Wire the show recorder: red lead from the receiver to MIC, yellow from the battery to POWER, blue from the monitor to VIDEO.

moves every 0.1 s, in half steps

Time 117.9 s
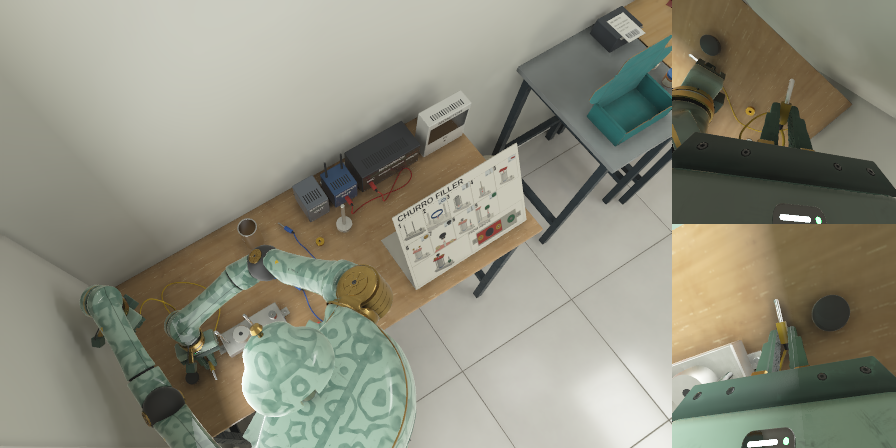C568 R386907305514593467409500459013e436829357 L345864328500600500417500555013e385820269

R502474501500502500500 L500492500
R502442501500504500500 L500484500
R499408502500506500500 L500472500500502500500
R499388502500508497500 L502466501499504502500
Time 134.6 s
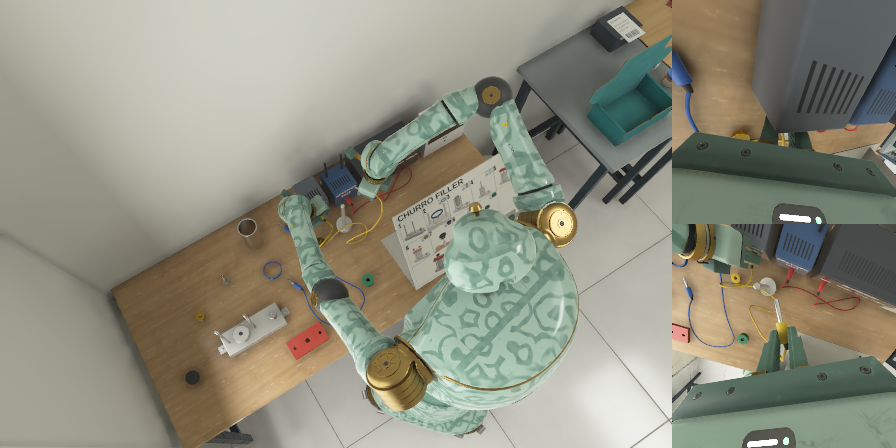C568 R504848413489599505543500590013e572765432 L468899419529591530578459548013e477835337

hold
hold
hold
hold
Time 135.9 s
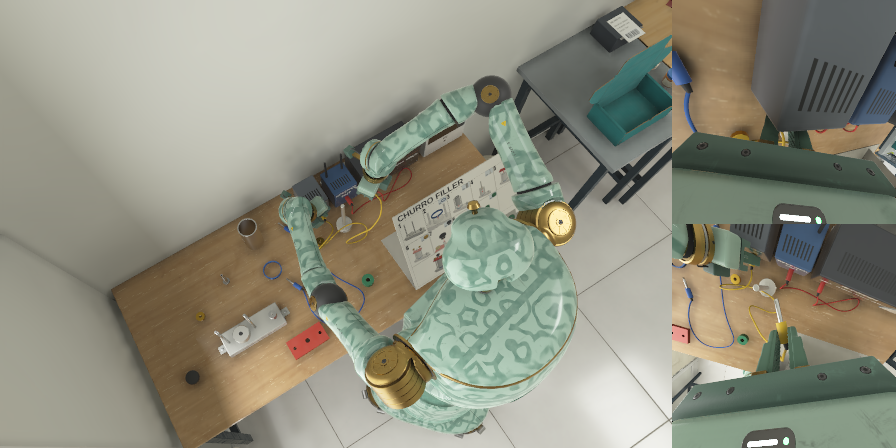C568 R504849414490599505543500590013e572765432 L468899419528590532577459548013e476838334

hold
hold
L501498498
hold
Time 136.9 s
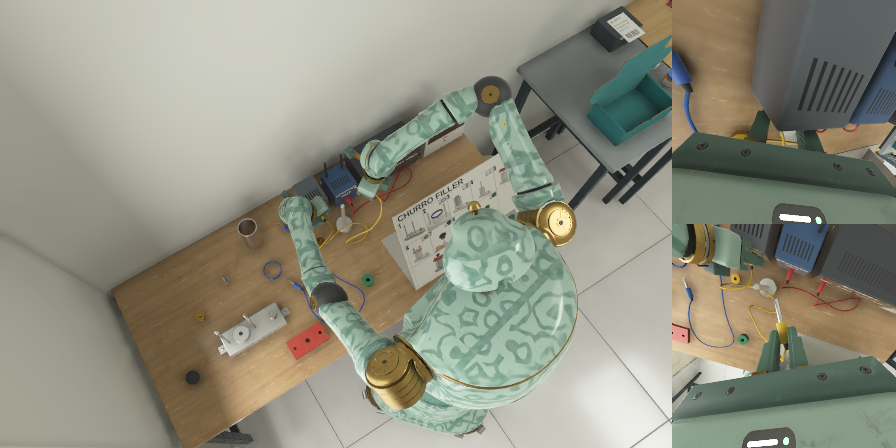C568 R504849413490599505543500590013e572765432 L468899419528591532577459548032e476838334

hold
R502500501502504501500 L496488495
R502502504502512504500 L490462483500498503500
R508508516503522507500 L483434468499496504500
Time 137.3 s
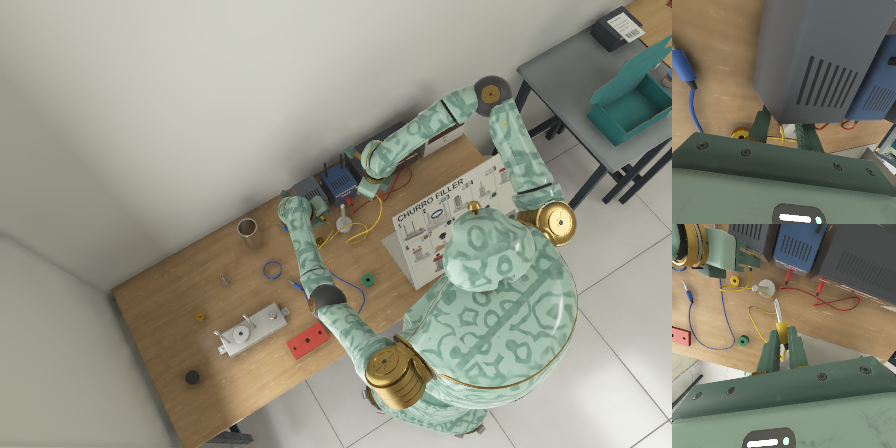C568 R504849414489599506546500589013e572764432 L467895418528591532577459549032e475839332

R518518533506532509500 L475410455496492509500
R530530551507540510500e532514518 L469396448493488513500
R542540572509544511500e546534528 L466394444493484517500
R549548579510542510500e554552534 L470404446493482517500
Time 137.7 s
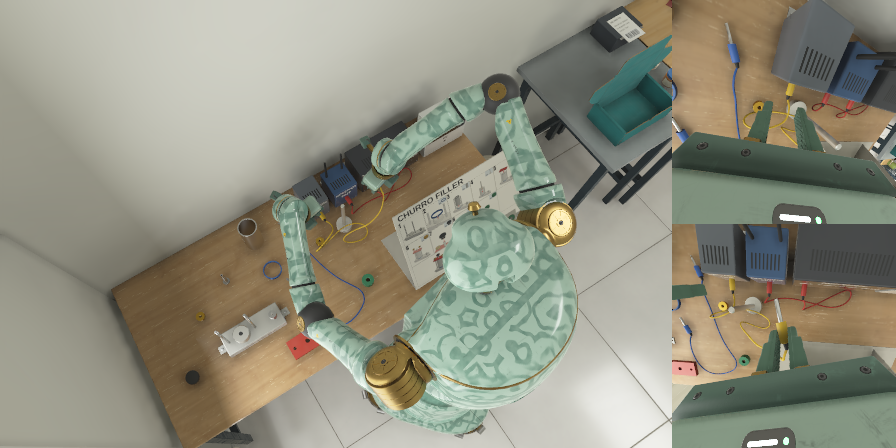C568 R509855424485598514568500573013e579767436 L461875408516594531576468556032e467841321

R550548581510538510500e560562533 L475418453491484516500
R544542569510532507500e553558526 L480438463491488513500
R533530546508522503500 L488462476494492508500
R521516525506512502500 L492480487496496505500
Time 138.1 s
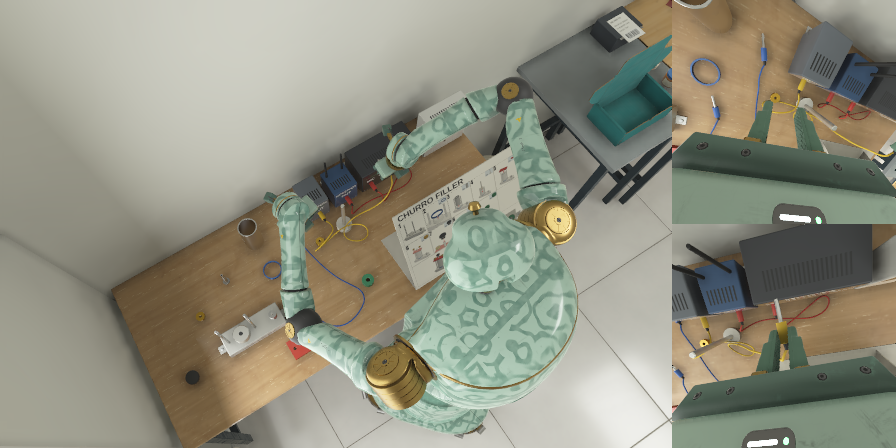C568 R518864439484596524584500555013e589778441 L457862400504596528573478565032e461838318

R509506509 L496490492
hold
hold
hold
hold
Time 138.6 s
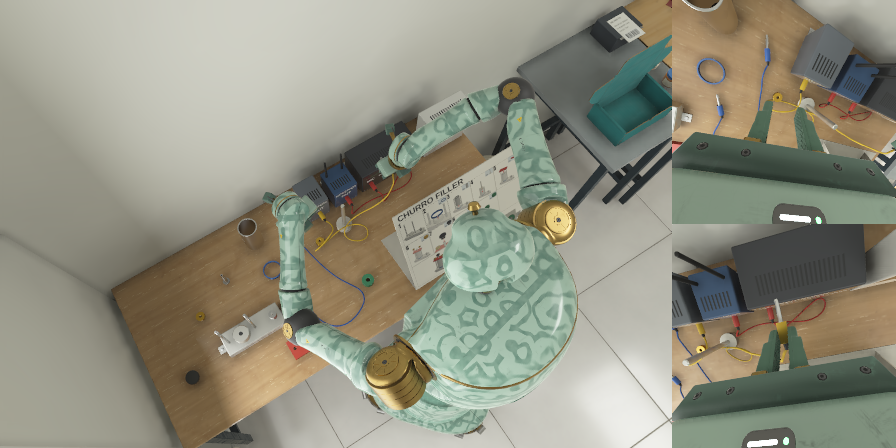C568 R519865440485596525584499554013e590779441 L457861399503596527573479565032e460837318

R504524495
R506554492502500501500
R509584487505500504500e497568508
R513602482506500505500e498586506
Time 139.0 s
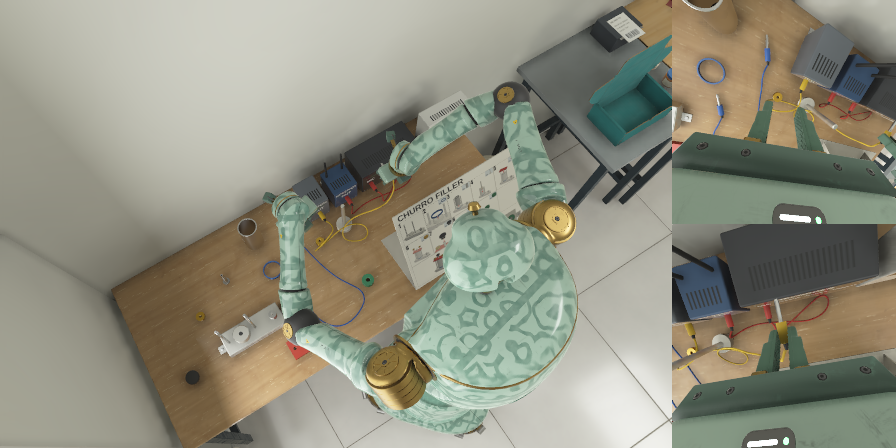C568 R520875438484595526585499553013e588786442 L457861399503596527573479565032e460837318

R512602484505500506500e494580501
R509592487504500505500e488564496
R505568494503500502500
R501544498
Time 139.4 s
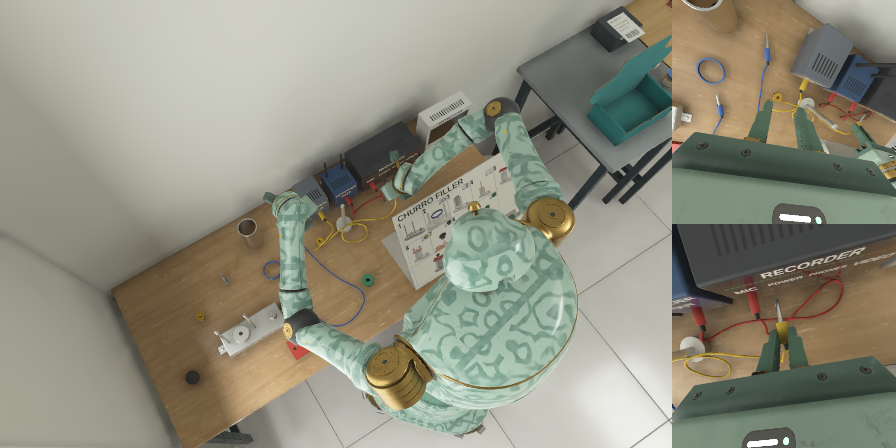C568 R522894436482594529585500553013e586800442 L457861399504596527573479565032e460837318

R500520503
R500506500
hold
hold
hold
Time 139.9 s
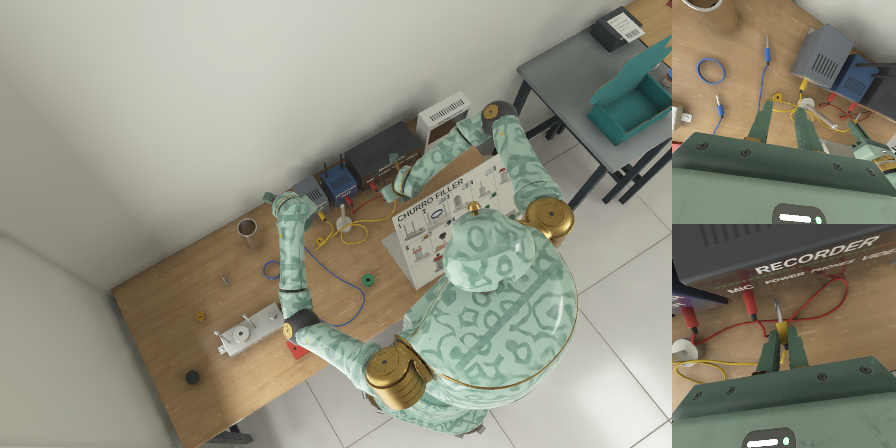C568 R522897436482594530585500553013e586802442 L457861399504596527573479565032e460837318

R504500505
R512506514
R514508518
R510506517
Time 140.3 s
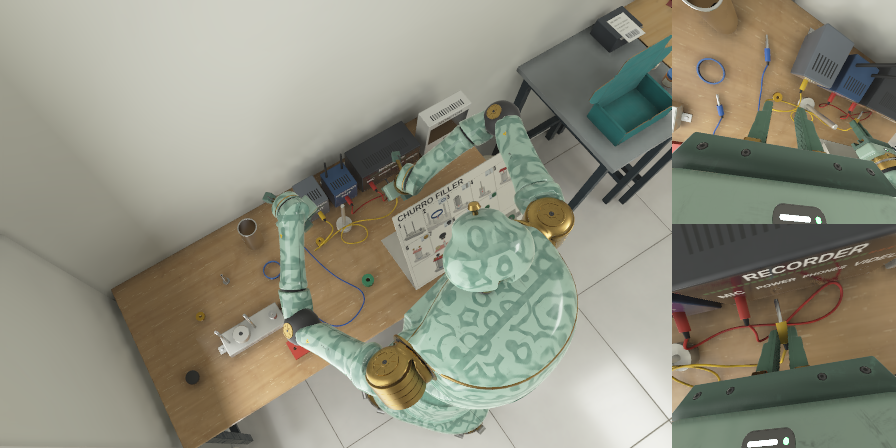C568 R524898439482594530585500553013e588802442 L457861399504596527573479565032e460837318

R505504513
R499502512
R496500509
R493498510
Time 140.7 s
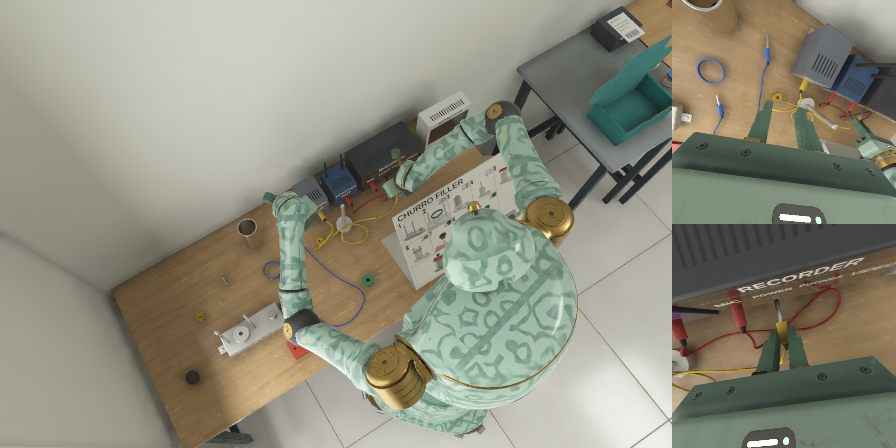C568 R524899442482594530585500553013e588803442 L457861399504596527573479565032e460837318

R493498510
R495498511
R495498506
hold
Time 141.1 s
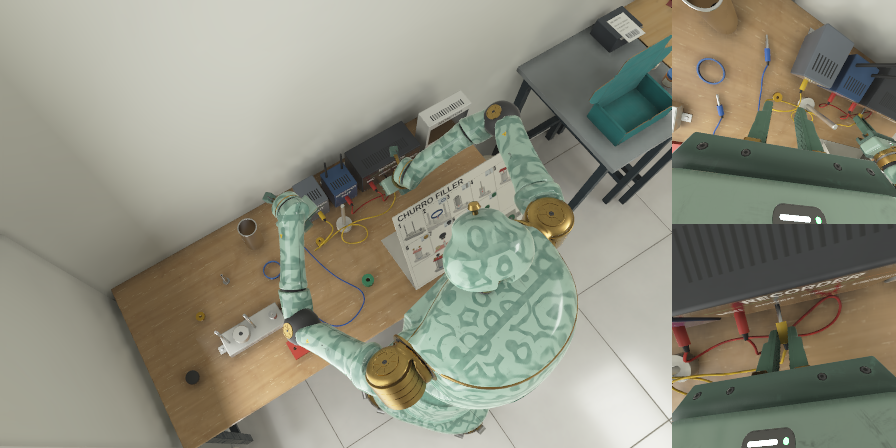C568 R522898443482594530585500553013e588803442 L457861399503596527573479565032e460837318

R500500500
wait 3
R498498506
R495498511
R492500514
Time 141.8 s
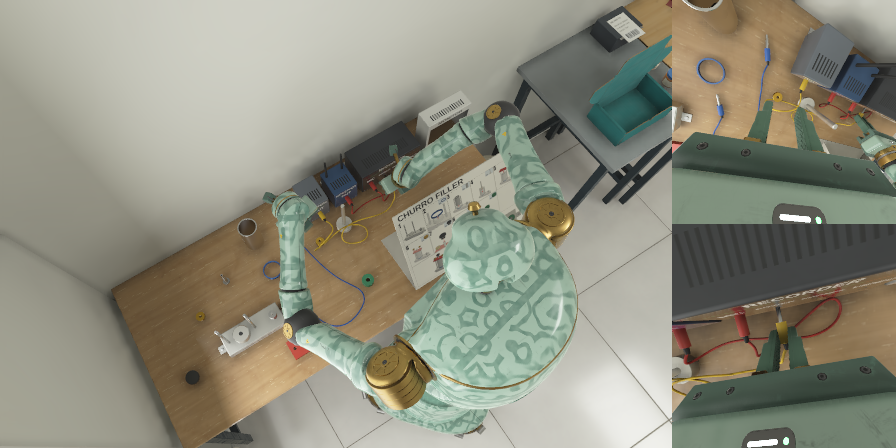C568 R522898444482594529585500553013e587803442 L457861399503596527573479565032e460837318

R490500517
R489500519
R490500517
R488500521
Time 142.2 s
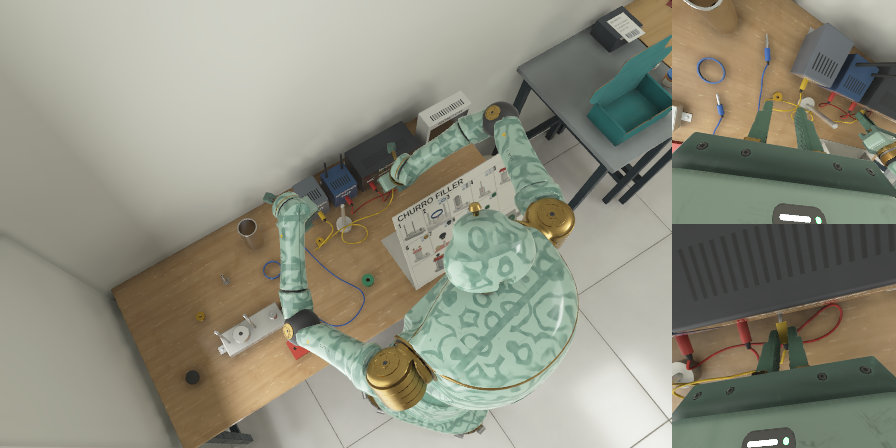C568 R521898446482594529585500553013e586803442 L457861399503596527573479565032e460837318

R485500524
R485498524
R486498522
R489498519
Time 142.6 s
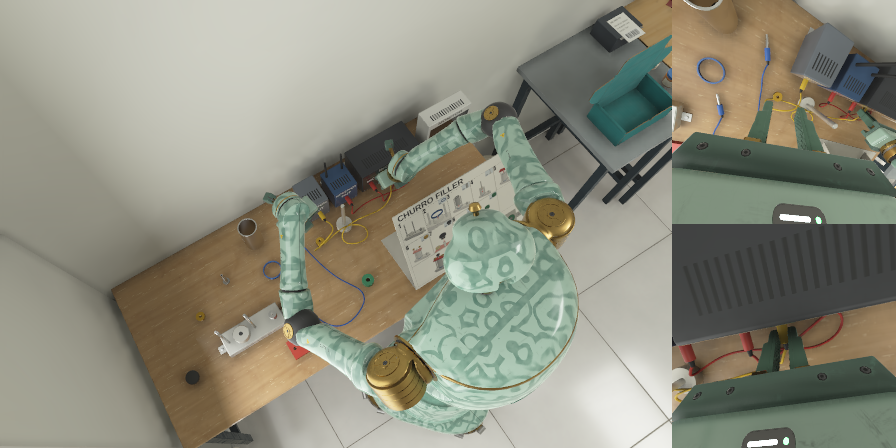C568 R519898448483594528585500553013e585803441 L457861399503596527573479565032e460837318

hold
hold
hold
R496498509
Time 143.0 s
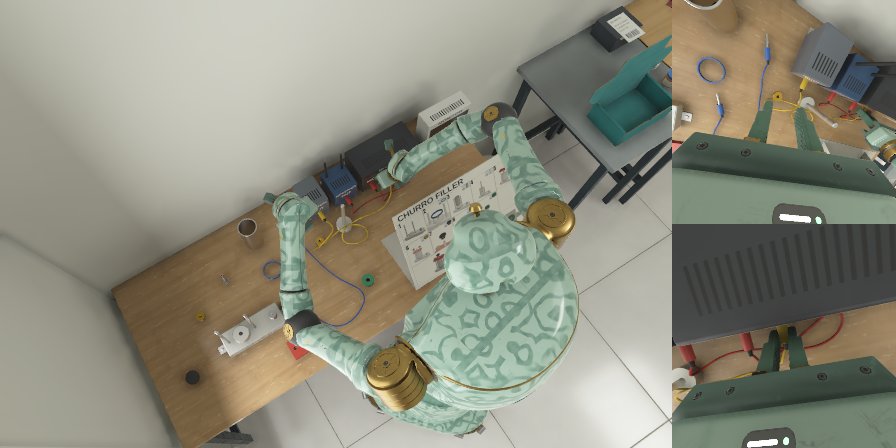C568 R519898448483594528585500553013e585803441 L457861398503596527573479565032e460837318

R501498498
R502498497
hold
hold
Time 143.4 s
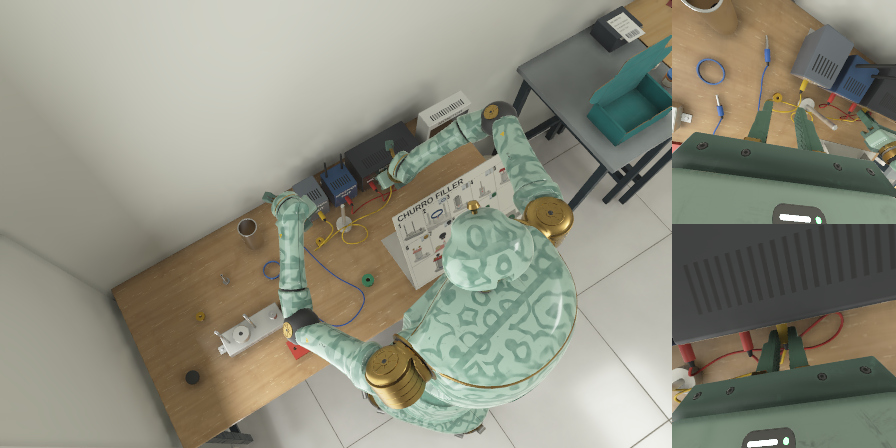C568 R519898448482594529585500553013e586803442 L456861399504596527573479565032e460837318

hold
hold
R502498497500500500520
hold
